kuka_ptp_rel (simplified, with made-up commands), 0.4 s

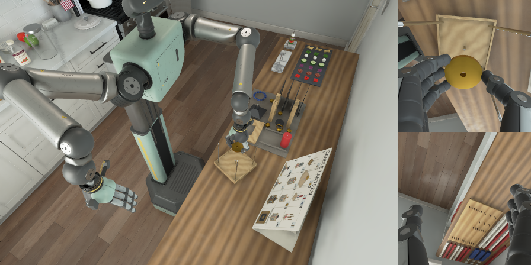R joints 40 139 -49 121 -71 31 67, 202 -593 423, 1 0 -100, 91 41 1, 126, tips 0 -75 145, 23 74 147, 0 74 147, -23 74 147. L joints 97 -3 -114 84 -66 9 -29, 486 -67 190, 0 1 -100, 89 -45 -1, 53, tips 0 34 145, 23 -29 146, 0 -37 147, -23 -29 146. Torso joints 927. Base. Camera 630 -728 1188, -28 53 -80, 91 40 -6

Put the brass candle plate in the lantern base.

R: PTP_REL {A1 0.06, A2 0.05, A3 -0.03, A4 0.07, A5 0.01, A6 -0.01, A7 0.01}
L: PTP_REL {A1 -8.68, A2 -2.87, A3 -5.53, A4 -8.08, A5 5.37, A6 -4.15, A7 -3.83}
L: GRIP(38.7)
